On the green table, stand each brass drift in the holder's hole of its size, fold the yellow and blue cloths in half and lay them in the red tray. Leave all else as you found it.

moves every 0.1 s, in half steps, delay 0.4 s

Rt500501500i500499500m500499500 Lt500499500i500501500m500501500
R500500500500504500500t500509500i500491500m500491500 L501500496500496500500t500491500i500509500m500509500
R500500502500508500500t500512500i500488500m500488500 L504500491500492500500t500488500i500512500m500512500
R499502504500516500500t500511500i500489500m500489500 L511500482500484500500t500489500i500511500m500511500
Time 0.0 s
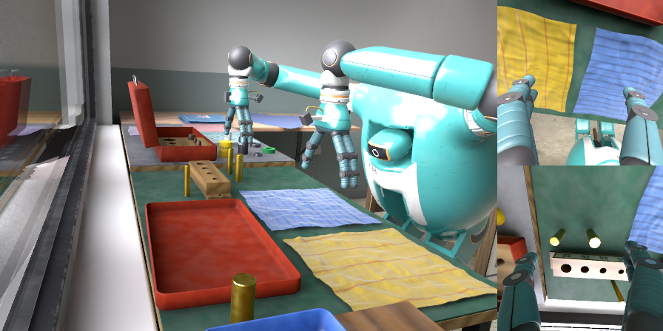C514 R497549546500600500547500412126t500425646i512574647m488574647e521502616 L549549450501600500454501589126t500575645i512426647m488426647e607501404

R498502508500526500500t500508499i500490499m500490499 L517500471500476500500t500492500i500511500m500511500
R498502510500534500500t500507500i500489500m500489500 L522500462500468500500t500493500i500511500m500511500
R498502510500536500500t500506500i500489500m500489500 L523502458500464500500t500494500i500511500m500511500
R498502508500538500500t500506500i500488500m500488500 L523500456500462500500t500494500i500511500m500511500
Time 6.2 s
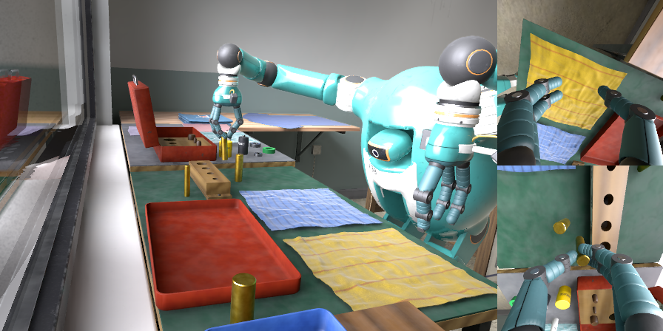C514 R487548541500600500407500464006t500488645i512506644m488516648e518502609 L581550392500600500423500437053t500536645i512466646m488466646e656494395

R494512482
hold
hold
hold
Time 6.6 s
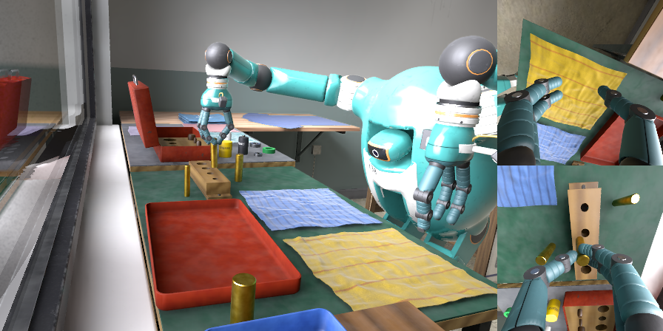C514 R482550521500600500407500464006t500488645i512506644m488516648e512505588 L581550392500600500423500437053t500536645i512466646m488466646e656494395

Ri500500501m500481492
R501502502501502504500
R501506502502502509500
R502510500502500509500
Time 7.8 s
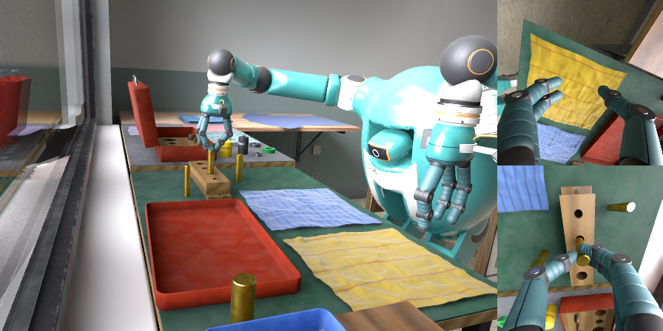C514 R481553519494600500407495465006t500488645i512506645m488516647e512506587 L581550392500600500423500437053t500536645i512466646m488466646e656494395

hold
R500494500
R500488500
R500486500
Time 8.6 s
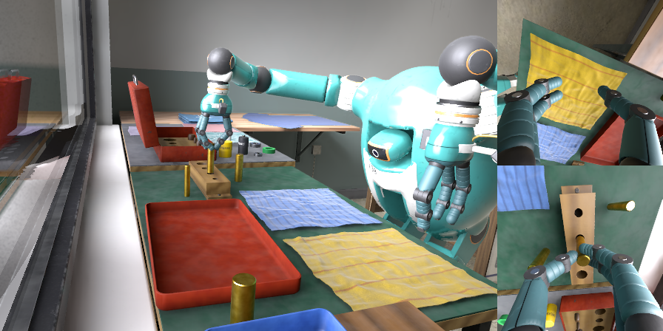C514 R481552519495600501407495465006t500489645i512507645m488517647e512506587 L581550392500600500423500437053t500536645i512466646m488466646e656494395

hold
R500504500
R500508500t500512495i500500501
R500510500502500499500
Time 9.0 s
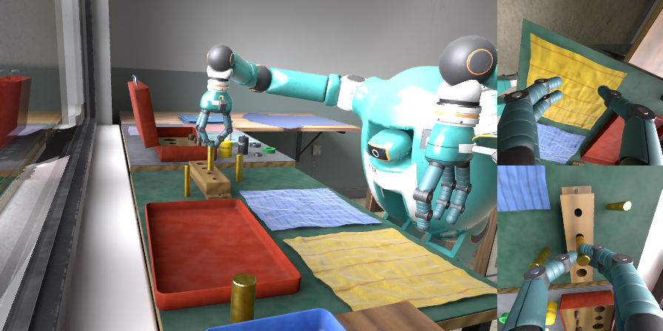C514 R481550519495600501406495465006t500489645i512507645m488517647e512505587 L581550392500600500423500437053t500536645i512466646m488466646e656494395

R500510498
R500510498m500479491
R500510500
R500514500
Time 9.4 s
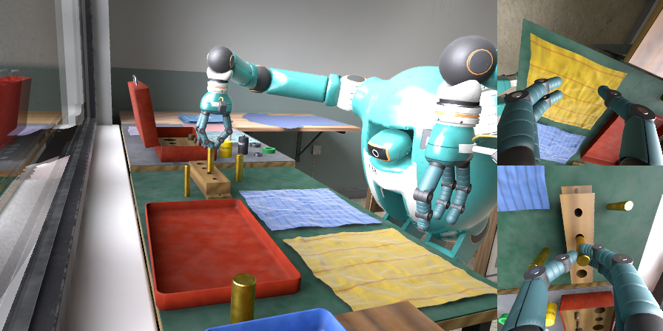C514 R481552519495600501406495465006t500489645i512507645m488517647e512506587 L581550392500600500423500437053t500536645i512466646m488466646e656494395

R500498500t500512494m500481492
R500498502
hold
hold
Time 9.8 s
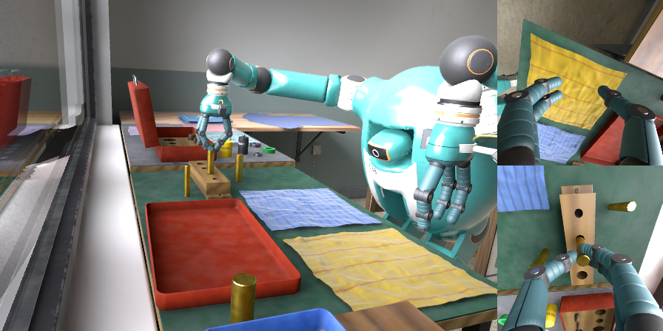C514 R481553519495600502406496465006t500489645i512506646m488516647e511506587 L581550392500600500423500437053t500536645i512466646m488466646e656494395

hold
hold
R500494500
R500490500
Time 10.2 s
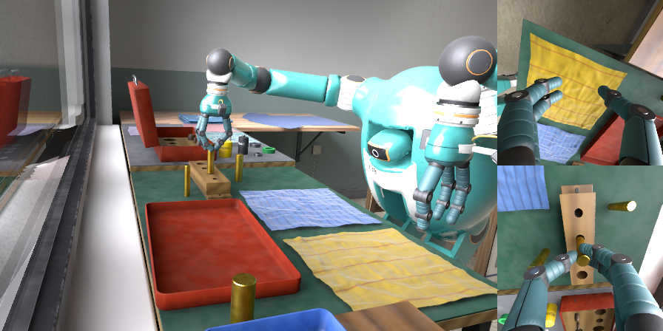C514 R481553519495600502406496465006t500488645i512507646m488516647e511506587 L581550392500600500423500437053t500536645i512466646m488466646e656494395

R500486500
R500486500
R500490500t500512495m500480491
hold
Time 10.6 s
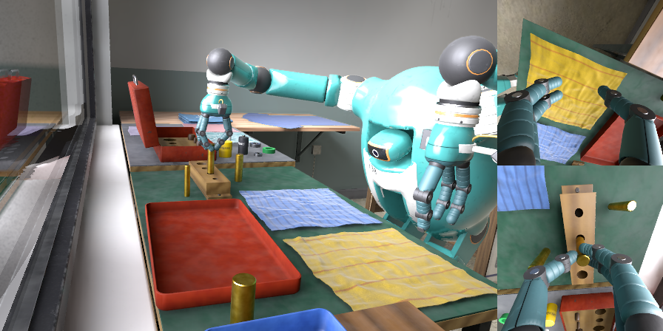C514 R481552519495600502406496465006t500488645i512507646m488516647e511506587 L581550392500600500423500437053t500536645i512466646m488466646e656494395

hold
hold
R500504500498498500500
R500508502496498501500
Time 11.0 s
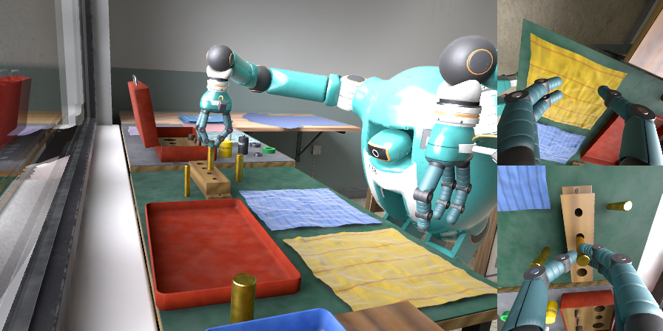C514 R481550519495600502406496465006t500488645i512507646m488516647e511505586 L581550392500600500423500437053t500536645i512466646m488466646e656494395

R500510502496500501500
R500508500496500499500
R500510500
R500510500
R500512500
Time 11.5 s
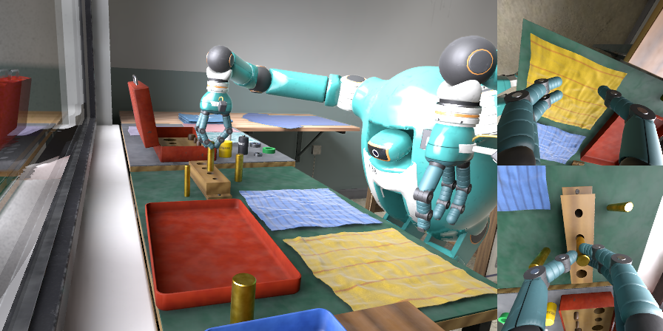C514 R481552519495600500407496464006t500488645i512506646m488516647e511506587 L581550392500600500423500437053t500536645i512466646m488466646e656494395

R500510500
R500510500i500501500m500479491
R500510500
R500510500
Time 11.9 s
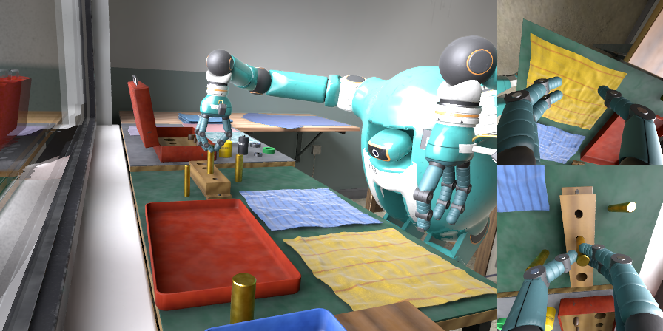C514 R481554519496600499407495464006t500488645i512506646m488516647e512507588 L581550392500600500423500437053t500536645i512466646m488466646e656494395

R500510500
R500510500
R500512500
R500510500
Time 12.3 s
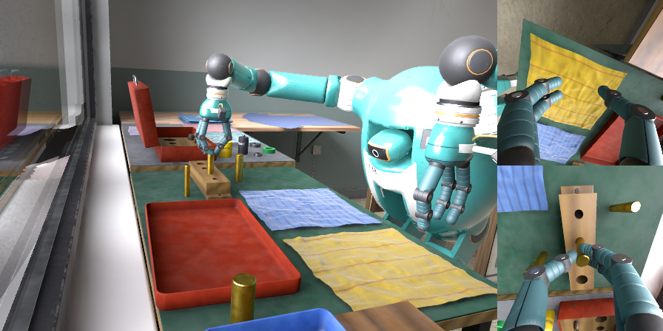C514 R481556519496600499407495464006t500488645i512507646m488516647e512509589 L581550392500600500423500437053t500536645i512466646m488466646e656494395

R500510500
R500510500
R500510500
R500510500
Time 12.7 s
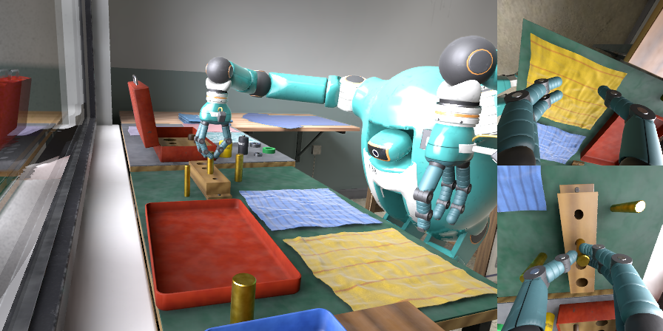C514 R481559519496600499407495464006t500488645i512507646m488516647e511510589 L581550392500600500423500437053t500536645i512466646m488466646e656494395

R500510500
R500498500
R500498502m500480492
hold
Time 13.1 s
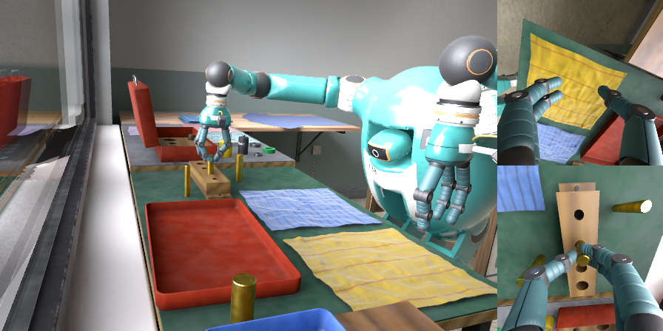C514 R481561519496600499407495464006t500488645i512507645m488516647e511511589 L581550392500600500423500437053t500536645i512466646m488466646e656494395

Rm500479491
hold
hold
R500498502t500511496m500481492
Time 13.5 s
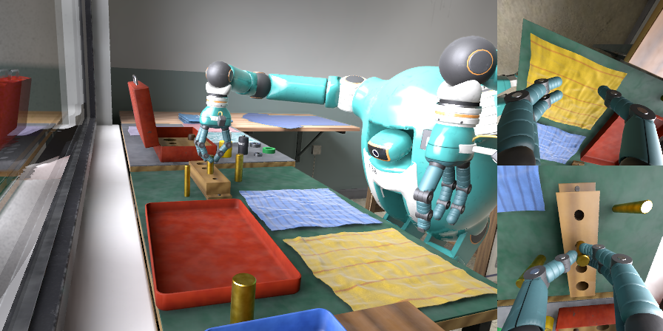C514 R481561519496600499407495464006t500488645i512507645m488516647e511511589 L581550392500600500423500437053t500536645i512466646m488466646e656494395

Rt500505498m500491497
R500494500t500499500m500501500
R500490500t500498500i500502500m500502500
R500478498t500497500i500504500m500502500
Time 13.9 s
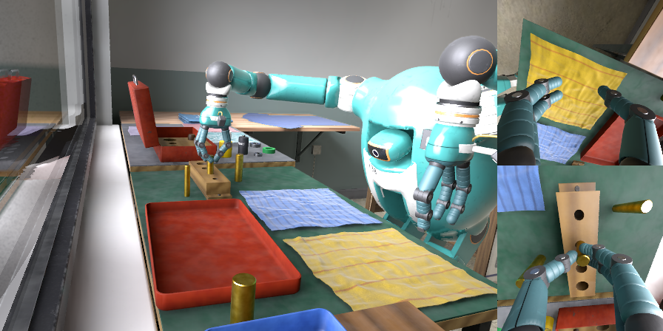C514 R481561519496600499407495464006t500488645i512507645m488516647e511511589 L581550392500600500423500437053t500536645i512466646m488466646e656494395

R503468503t500497500i500505500m500503500
R523462524t500490499i500513500m500508499
R545464550500500498500t500483500i500521501m500516499
R563478569501502496500m500511499
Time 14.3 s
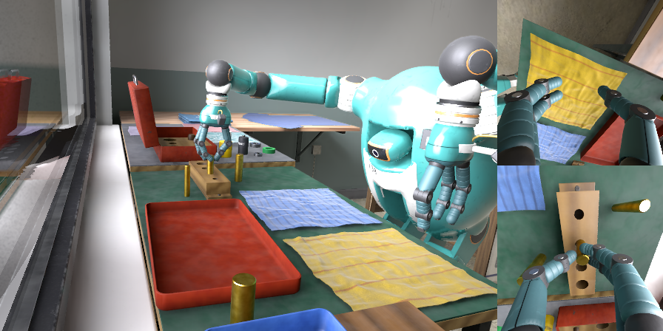C514 R481560519496600499407496464011t500486645i512508646m488519648e511511589 L581550392500600500423500437053t500536645i512466646m488466646e656494395

R570494577501502494500m500506500
R563510569501500494500t500496500m500501500
R550516556501500494500e526490562
R529514532e516492535
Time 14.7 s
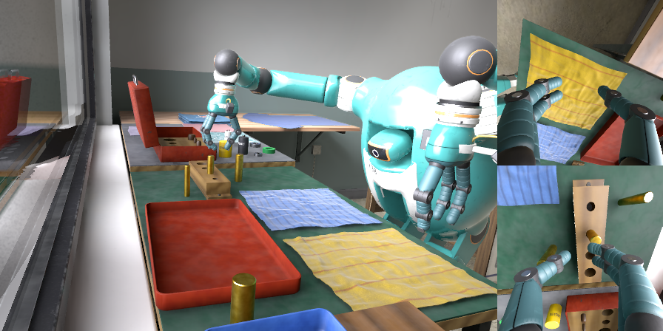C514 R487552526496600499407496464035t500474645i512523646m488529647e513507595 L581550392500600500423500437053t500536645i512466646m488466646e656494395

R512510511i500501500e507496514
hold
hold
hold
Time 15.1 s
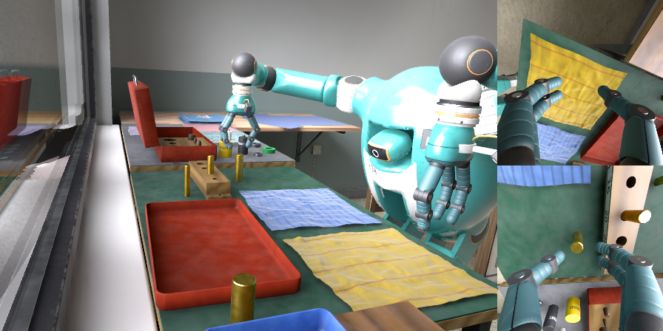C514 R500554540499600500406499465047t500468645i512531646m488532647e518505611 L581550392500600500423500437053t500536645i512466646m488466646e656494395

hold
R500508498t500504500i500496500m500496500
R501520496502500500500t500505500i500495500m500495500
R501536496m500495500
R501544496t500505500i500495500m500495500
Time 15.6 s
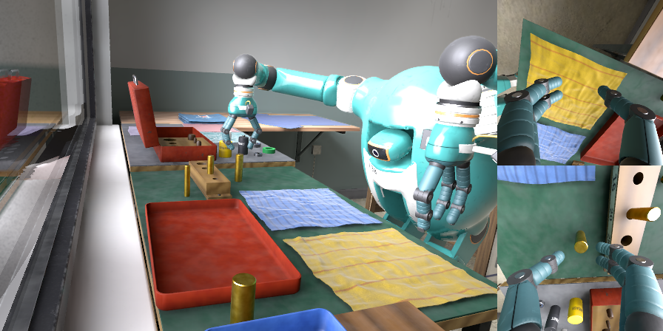C514 R500555540500600500406500465047t500468645i512531646m488532647e519505613 L581550392500600500423500437053t500536645i512466646m488466646e656494395

R500538498t500505500i500495500m500495500
R500526500t500505500i500495500m500495500
R500512500t500505500i500495500m500495500
Rt500505500i500495500m500495500
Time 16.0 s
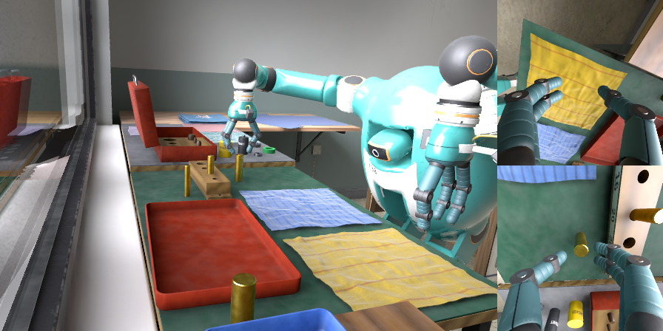C514 R501559540500600501406500465039t500472645i512527646m488528647e519506612 L581550392500600500423500437053t500536645i512466646m488466646e656494395

Rt500505500i500495500m500495500
Rt500505500i500495500m500495500
Rt500505500i500495500m500495500
Rt500499500i500495500m500495500
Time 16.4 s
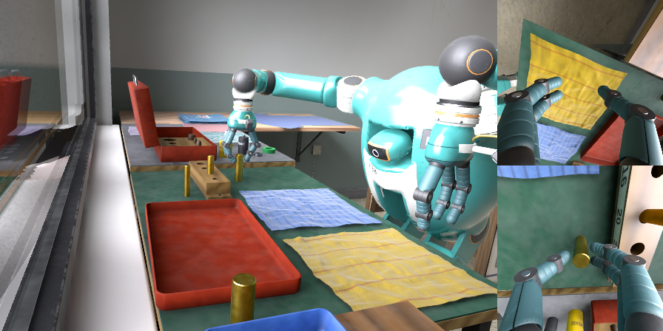C514 R501565540500600500406500465028t500477645i512522646m488522647e518509612 L581550392500600500423500437053t500536645i512466646m488466646e656494395

Rt500499500i500495500m500500499
Rt500507497i500496498m500494497
Rt500516494i500493497m500491496
Rt500519493i500491496m500488496
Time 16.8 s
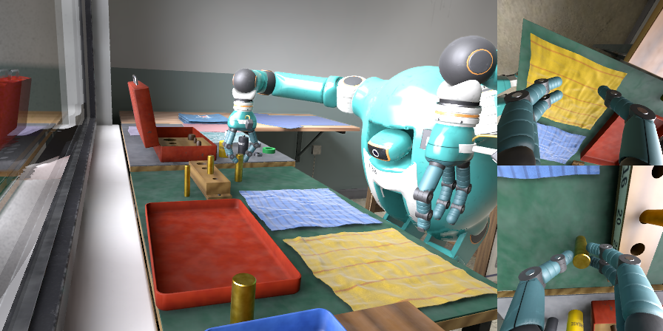C514 R501565540500600500406500465018t500482646i512516647m488518647e518509612 L581550392500600500423500437053t500536645i512466646m488466646e656494395

Rt500514495i500492497m500490497
hold
R500498500i500491496m500489496
R500488500i500490496m500488496
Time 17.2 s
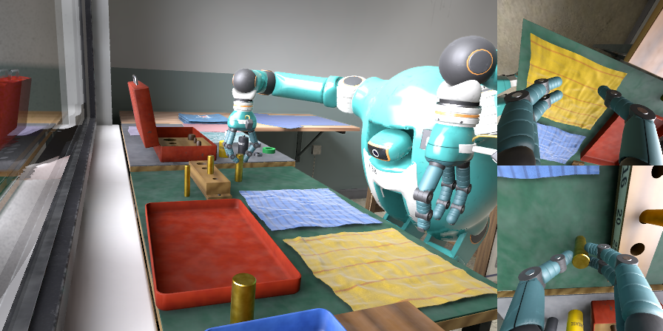C514 R501565540500600500406500465016t500483645i512514646m488516646e518509612 L581550392500600500423500437053t500536645i512466646m488466646e656494395

R500472500t500514494
R498444500t500516493i500489495m500487495
R492422498t500517492i500487495m500486495
R465426491m500485495
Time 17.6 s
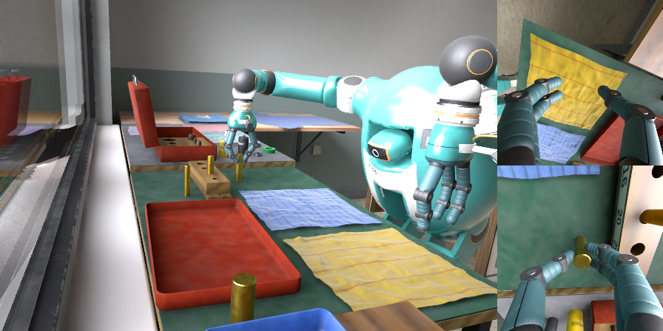C514 R501565540500600500406500465015t500484645i512515646m488517646e518509612 L581550392500600500423500437053t500536645i512466646m488466646e656494395

R433448481
R409472476500498498500
R401492474e478502437
R420510480e485504451
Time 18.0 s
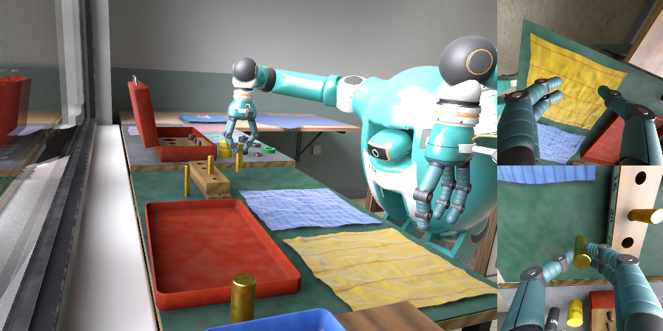C514 R500555540499600500406500465015t500484645i512514646m488516646e518505611 L581550392500600500423500437053t500536645i512466646m488466646e656494395

R446518487e490504465
R473514493e497506487
R490508498
hold
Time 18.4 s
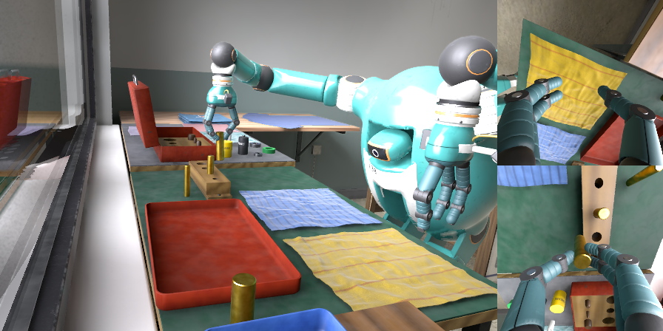C514 R482548535501600500407501464015t500484645i512514646m488516647e514505600 L581550392500600500423500437053t500536645i512466646m488466646e656494395

hold
hold
hold
R502502500501500502500
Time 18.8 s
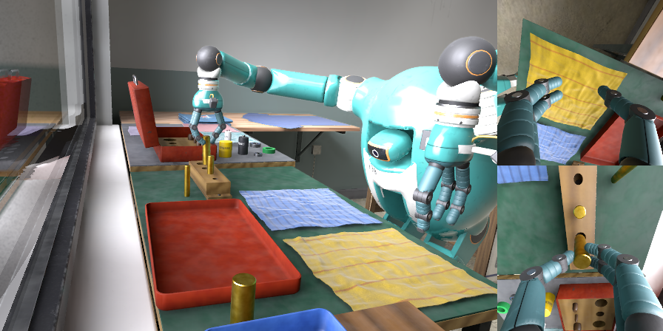C514 R475551533501600501407501464015t500484645i512514646m488516647e513506596 L581550392500600500423500437053t500536645i512466646m488466646e656494395

R502506499501502504500
R502508499501502506500
R502508499501500506500
R502508499501500504500
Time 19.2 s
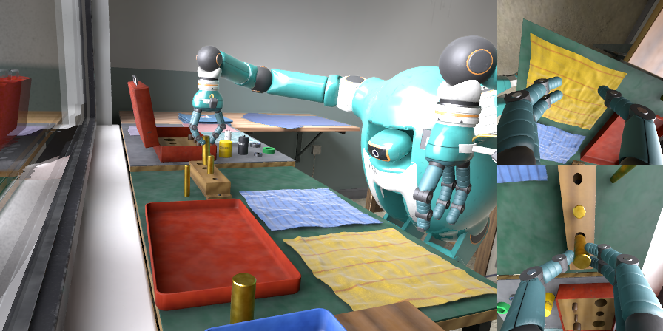C514 R475551533500600501407500464015t500484645i512514646m488516647e513506596 L581550392500600500423500437053t500536645i512466646m488466646e656494395

R502510499
R500510500
R500510500
R500510500
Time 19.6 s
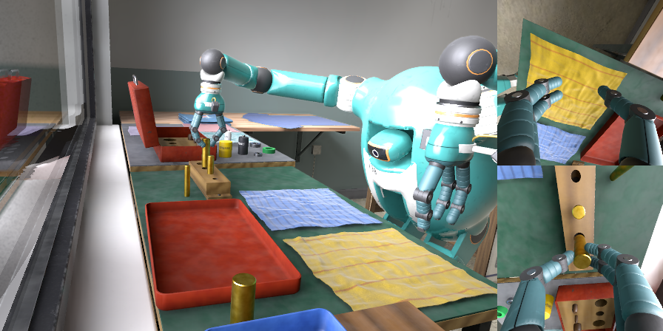C514 R475553533496600501407497465015t500484645i512514646m488516647e513507597 L581550392500600500423500437053t500536645i512466646m488466646e656494395

R502510500
R500508500
R500508500
R500510500
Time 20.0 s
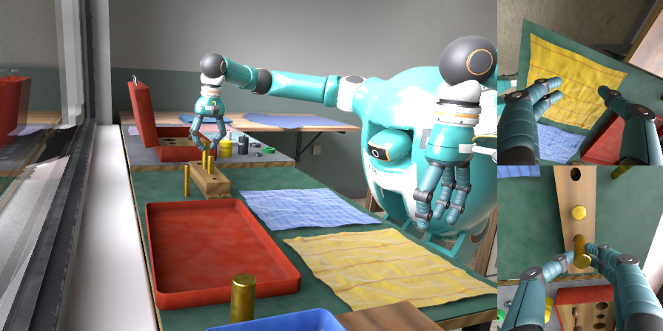C514 R475556533496600501406496465015t500484645i512514646m488516647e513508597 L581550392500600500423500437053t500536645i512466646m488466646e656494395

R500510500
R500508500
R500510500
R502510500
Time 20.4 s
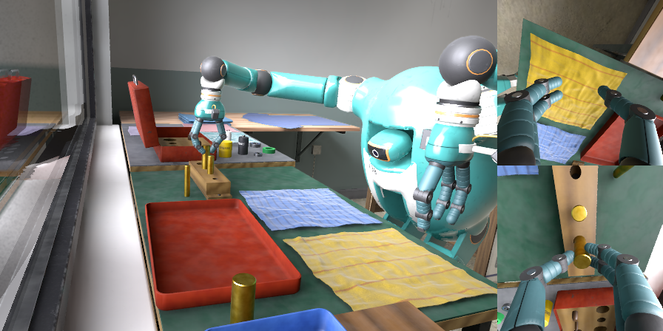C514 R475558533496600501406496465015t500484645i512514646m488516647e513509597 L581550392500600500423500437053t500536645i512466646m488466646e656494395

R502510500
R500508500
R500508500
R500510500
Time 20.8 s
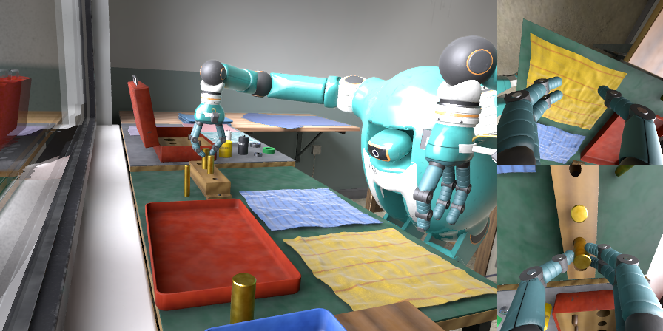C514 R475561533496600501406496465015t500484645i512514646m488516647e513510597 L581550392500600500423500437053t500536645i512466646m488466646e656494395

hold
R500498500
hold
hold
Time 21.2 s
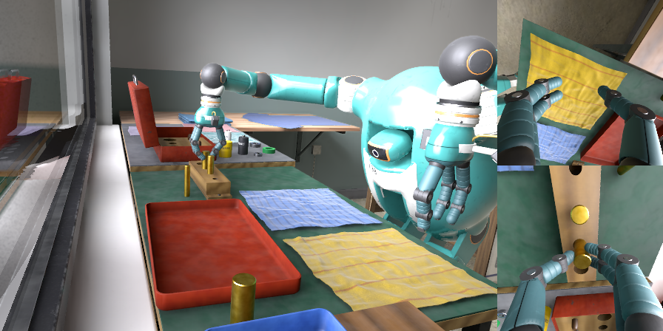C514 R475563533495600501406496465014t500484645i512514646m488516647e513511598 L581550392500600500423500437053t500536645i512466646m488466646e656494395

hold
Rt500516493m500484493
hold
R500500500t500512495i500490496m500488495
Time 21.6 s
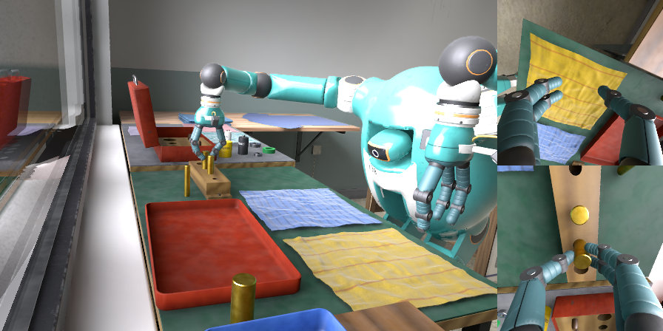C514 R475563533496600501406496465014t500484645i512514646m488516647e513511598 L581550392500600500423500437053t500536645i512466646m488466646e656494395

R500498502t500504499i500497499m500496499
R500496502t500499500i500501500m500501500
R500494500t500498500i500502500m500502500
R500492500t500497499i500503500m500503500
R500482500t500497500i500504500m500504500
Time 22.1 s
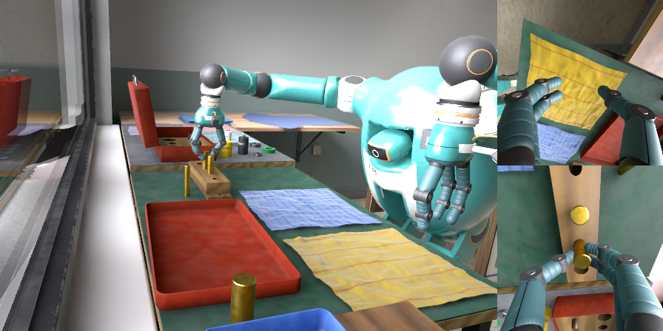C514 R475563533496600501406496465015t500484645i512514646m488516647e513511598 L581550392500600500423500437053t500536645i512466646m488466646e656494395

R499470498t500490500i500512500m500510500
R495456478i500513500
R491450454499500498500i500508500
R483466426
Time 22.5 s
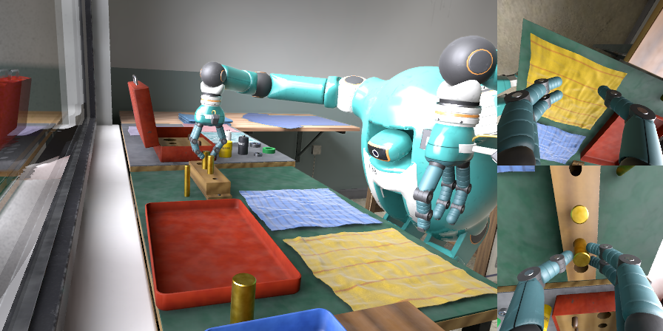C514 R475561533496600501406496465021t500481645i512517647m488519647e513511598 L581550392500600500423500437053t500536645i512466646m488466646e656494395

R478488404499500496500
R475500393i500499500
R474502395499498498500
R480508415
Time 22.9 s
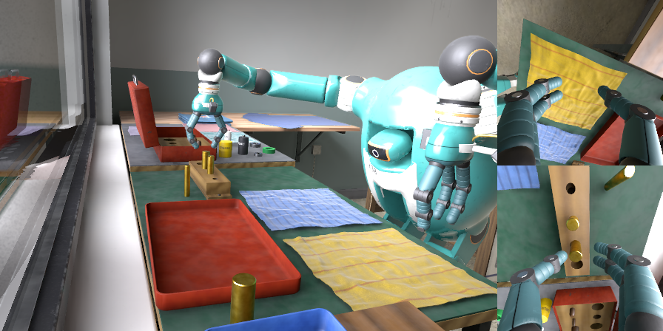C514 R474552526496600500406497465040t500472645i512529647m488528647e512508592 L581550392500600500423500437053t500536645i512466646m488466646e656494395

R485516437500500500500
R492516467
R496510491
hold
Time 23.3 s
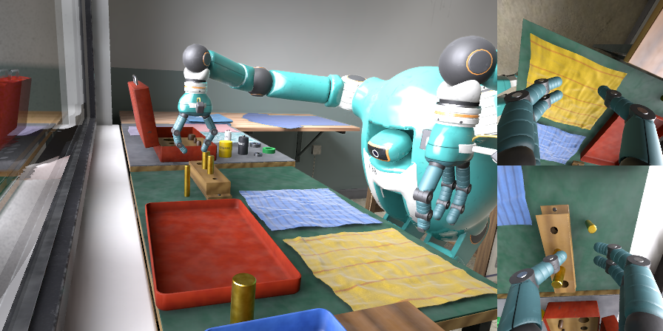C514 R469552504500600500407500464040t500471645i512528647m488528647e511507567 L581550392500600500423500437053t500536645i512466646m488466646e656494395

R500500500498500500500
hold
hold
R500510500t500504500i500496500m500495500
